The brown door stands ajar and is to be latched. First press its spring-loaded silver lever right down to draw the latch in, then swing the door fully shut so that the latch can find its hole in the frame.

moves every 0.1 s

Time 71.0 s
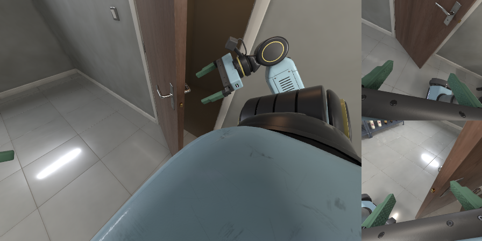C547 R515565347421560511489469594110e596582301 L393566286539566564589489456110e386565187

R500500500500500500460
R497506497498500500460
R492515494494500499460
R488524490491499499472
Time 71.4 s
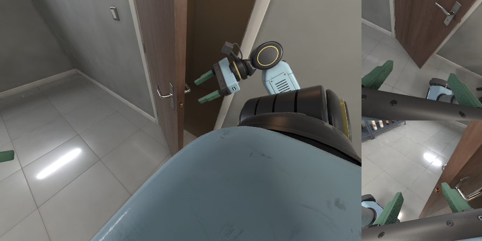C547 R512570345421561507489474596070e596583300 L393566286539566564589489456110e386565187

R485531487489499499500
R483534486488500498500
R481536485487500497500
R478536486487501496500
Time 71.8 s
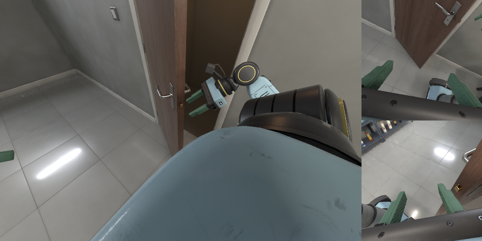C547 R505583339423563496487491599064e596584298 L393566286539566564589489456110e386565187

R477536487489503495500
R476536490492505495500
R475534494494507494500
R474532498497508492500
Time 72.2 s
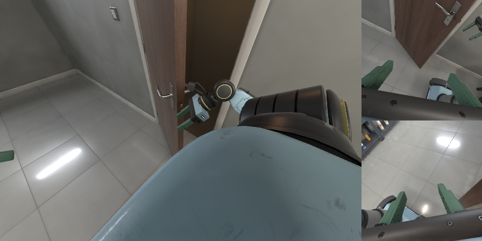C547 R493601335429570493496506600064e593586301 L393566286539566564589489456110e386565187

R473530502500510491500
R474527505503512490500e475517517
R476522508505513490500e461534505
R477516510507513490500e445547491
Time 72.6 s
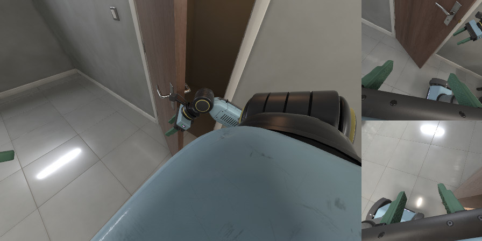C547 R482612337440579508514500599064e582594307 L393566286539566564589489456110e386565187

R479510511509513490500e437547484
R482503512510513490500e440535486
R485496513511513491500e447523492
R488490513512512491500e454515497
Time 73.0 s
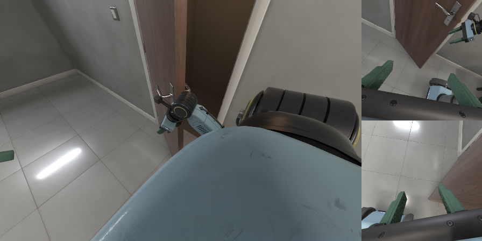C547 R474612342455584531532482593064e557610302 L393566286539566564589489456110e386565187

R490486513513511491500e459509501
R492483512514511492500e462506501
R493480511514511493500e462505498
R494478512514511493500e461504496
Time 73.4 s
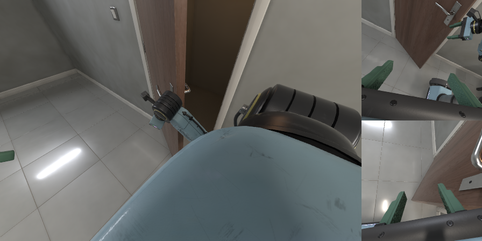C547 R470604347472579554543460581064e539613301 L393566286539566564589489456110e386565187

R494477513514510493500e463502496
R494477513515510493500e466500496
R494478515515510492500e468498496
R493479518515509492500e471497495
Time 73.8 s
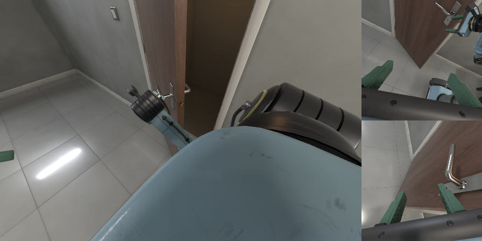C547 R467594353490567573548439563064e523613300 L393566286539566564589489456110e386565187

R493481521515509492500e474497494
R495485525514509492500e478497494
R496489528514508491500e482497493
R497493530514508491500e485498493
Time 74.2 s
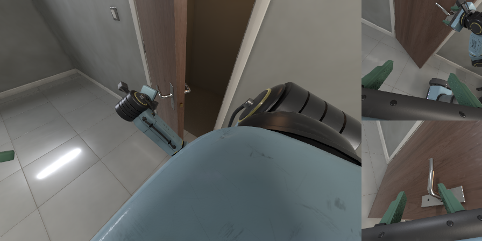C547 R465589365508550586546421542064e513611297 L393566286539566564589489456110e386565187

R499496530514508492500e487498493
R500500527512506493500e492498497
R500502523508505495500e498498505
R501502516505503498500
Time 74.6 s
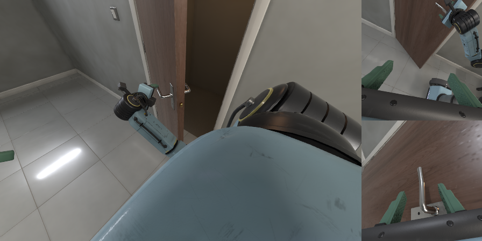C547 R464588376520535591541412525064e509610296 L393566286539566564589489456110e386565187

hold
hold
R500500500
hold
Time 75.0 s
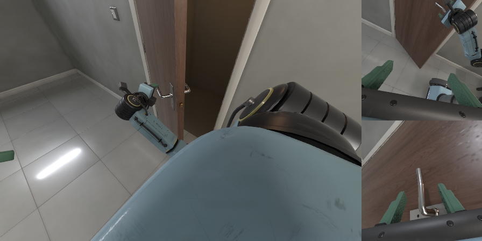C547 R465589377521534592541412524064e509610297 L393566286539566564589489456110e386565187

R501502504
R502504508
R503506514
R505509520500500500491
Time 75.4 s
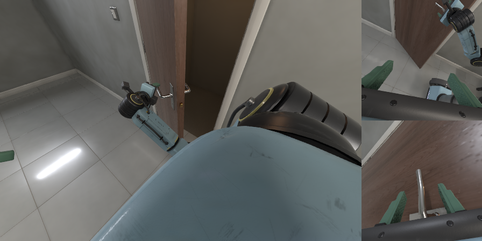C547 R466591381521534592541412524061e510610299 L393566286540566564589489456110e386565187

R505510522
R505508521500500500484
R504506516
R502504509
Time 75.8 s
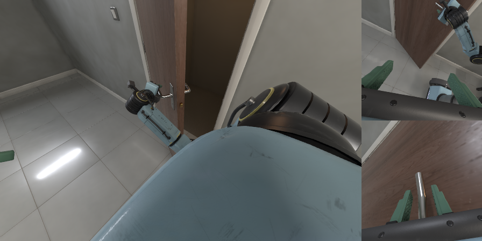C547 R468594389521534592541412524039e511609302 L393566286539566564589489456110e386565187

R501501505
hold
hold
R500500499500500500462
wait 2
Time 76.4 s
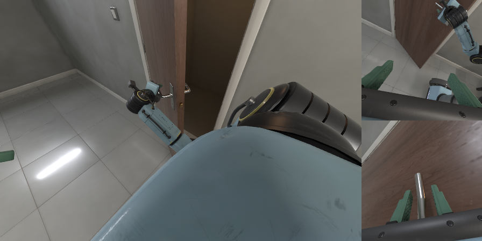C547 R468594390521534592541412524039e512609303 L393566286540566564589489456110e386565187

hold
hold
hold
hold
hold
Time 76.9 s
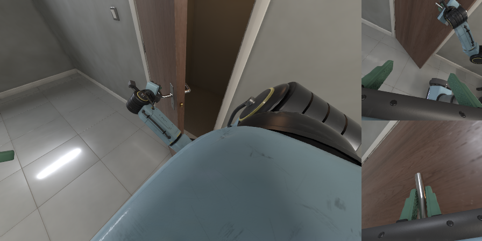C547 R468594390521534592542412523016e512609303 L393566286539566564589489456110e386565187

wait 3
R499500500499499499500
R500503500496499498500
R500506500492499496500
R500511499487499494500e492495506
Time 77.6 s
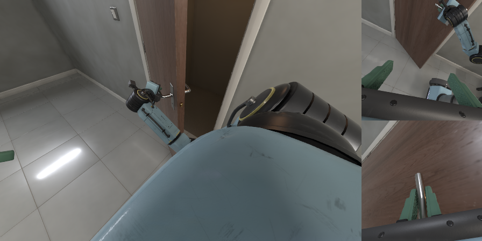C547 R468596390522540589538413530016e510609303 L393566286539566564589489456110e386565187

R500514498484500493500e489494507
R501516497482500493500e488493506
R502517496482500492500
R503517494482500493500
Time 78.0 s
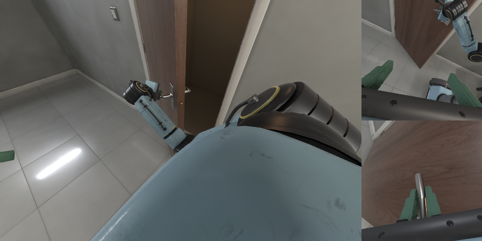C547 R468602389527559576529420553016e505606306 L393566286539566564589489456110e386565187

R504517493482500493500e480494496
R504517492482501493500e477493492
R504517490483501493500e478492492
R504514491487501495500e481493490
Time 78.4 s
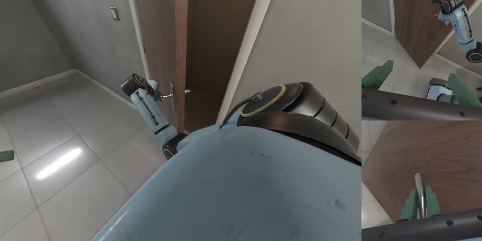C547 R469606386534573559520433572016e496601305 L393566286539566564589489456110e386565187

R505512492490501496500e486495490
R511510496495500498500e498501493
R521509500496498499500
R536509507497495499500
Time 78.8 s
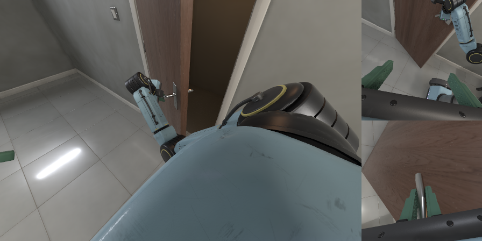C547 R473607387534575557517436575016e494601303 L393566286540566564589489456110e387565187

R548509512497493499500
R554509517497493498500
R554509519497493498500
R551509520497493499500e535509512
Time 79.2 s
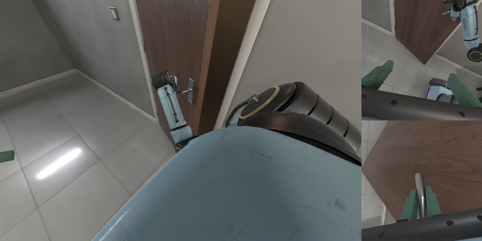C547 R495607397525575561506436576016e506606306 L393566286540566564589489456110e386565187

R550508522497492499500
R550508524497492498500
R549508526497492498500
R547508527497493499500e532497516
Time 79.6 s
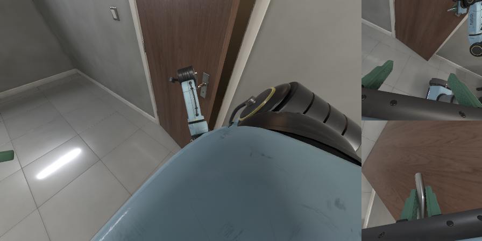C547 R515607409517575564495436576016e520607313 L393566286540566564589489456110e386565188

R546508528497493499500e532494518
R545508530497493498500e530492519
R543508530497493498500
R538507528497493499500
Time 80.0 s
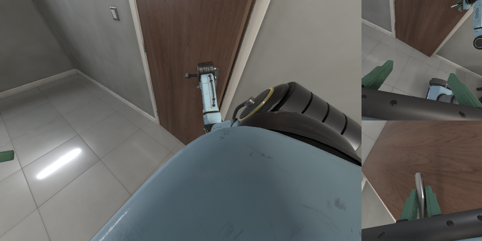C547 R530607422510575566486436575016e533603322 L393566286540566564589489456110e386565188

R532507524497494499500
R526507518498496499500
R520507513498497498500
R515507508
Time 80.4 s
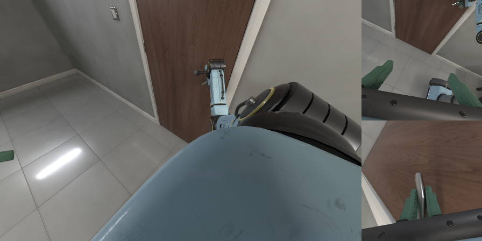C547 R541607433504575566479436574016e539598329 L393566286540566564589489456110e386565187

R511507504497500499500
R508507500
hold
R508507500498500498500
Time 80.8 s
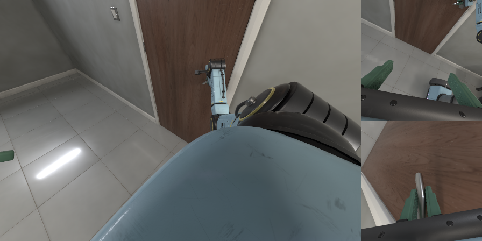C547 R541607433503575566479436574016e540597330 L393566286540566564589489456110e387565188

hold
hold
R507505502500500502500
R504502503503500506500
R502497506507501510500
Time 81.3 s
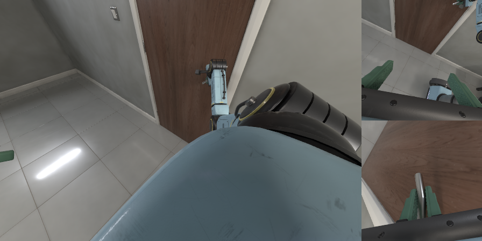C547 R540606434499573569482432571016e540598329 L393566286540566564589489456110e387565188

R500494507510501514500
R499491507511501515500e498506492
R499490507511501515500
R499488507511501515500
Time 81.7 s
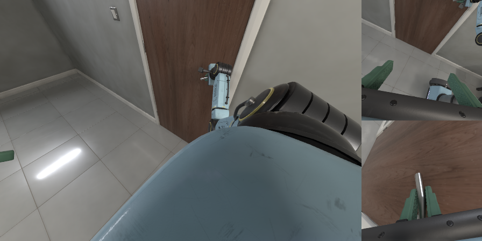C547 R538602436485560578497421561016e538601326 L393566286540566564589489456110e386565188

R500487507511501515500
R500485506512501515500
R501484506511501514500
R502486505509501511500
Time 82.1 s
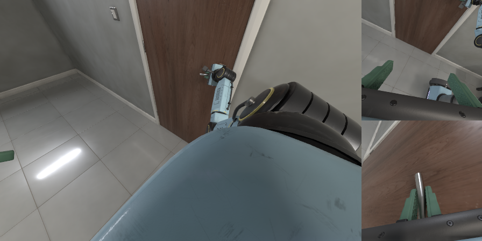C547 R537596436473540588519413545016e535603322 L393566286540566564589489456110e386565188

R502488505507501508500
R502492503
R501494502
R498495499500502499500
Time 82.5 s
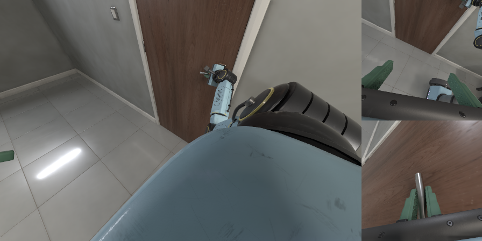C547 R536595436471534589524412541016e533604321 L393566286539566564589489456110e386565187

R496495496
R495496496500501499500
hold
hold
hold
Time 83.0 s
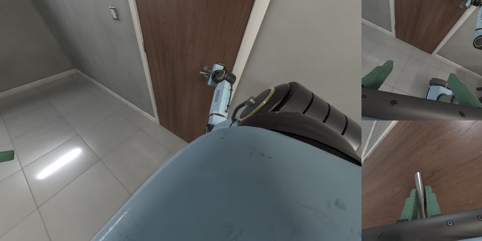C547 R536595436473534590525412541016e532604320 L393566286539566564589489456110e386565187

R498496499500499499539
R499497500500499499540
R502499500500500499534
R501500498500500500537
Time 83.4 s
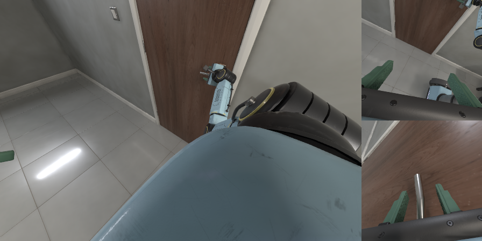C547 R536594436472534590523412541062e533604321 L393566286539566564589489456110e386565187

R498494488
R495488476500500500540
R494482466500500500533
R493480460
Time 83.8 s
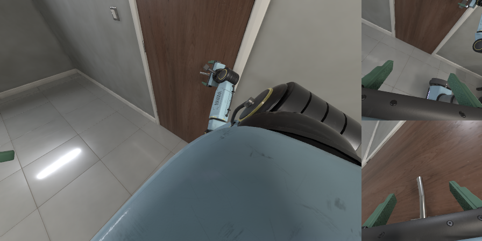C547 R534588424472534590524412541110e531607315 L393566286540566564589489456110e386565187

R492480459
R492481463
R494485471
R496490480
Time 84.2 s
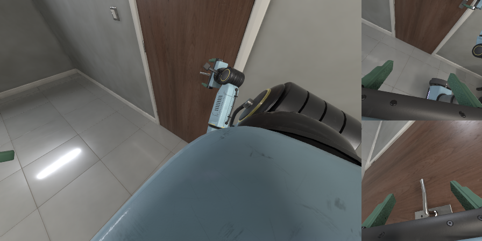C547 R532580409473534590524412541110e528610308 L393566286540566564589489456110e386565187

R498495490
hold
hold
hold
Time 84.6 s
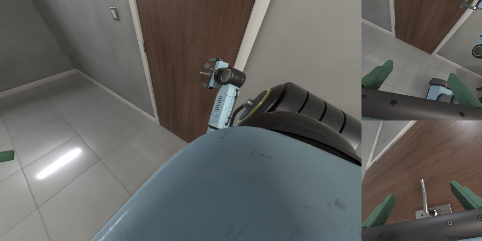C547 R531580408472534590524412541110e527611307 L393566286540566564589489456110e386565187

hold
hold
hold
hold
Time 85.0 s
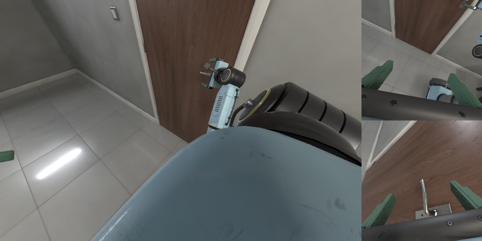C547 R531580408472534590524412541110e527611307 L393566286539566564589489456110e386565187

hold
hold
hold
hold
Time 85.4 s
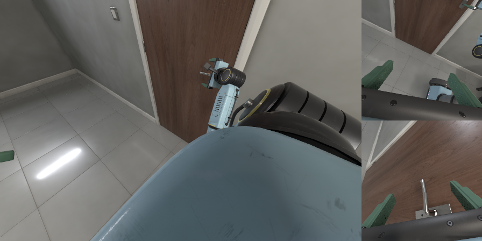C547 R531580408472534590524412541110e527611307 L393566286539566564589489456110e386565187

done
